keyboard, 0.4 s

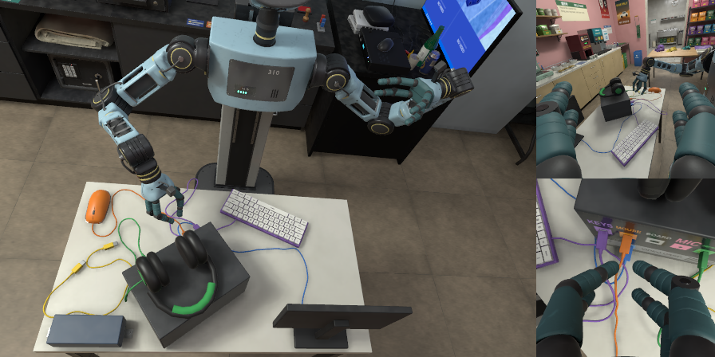R -124 938 486, 39 86 -33, -64 -1 -77, 13, tips 18 -14 131, 19 15 131, -19 15 131, -19 -45 131. L 444 601 696, -91 7 -42, -40 14 90, 112, tips 19 66 131, 19 -66 131, -19 -66 131, -19 66 131. Base. Camera 1084, 14 82 56, 99 -17 0

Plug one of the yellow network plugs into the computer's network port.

R> d48 r5 s1 k11 e1 l14 x1 ring 0 14 0
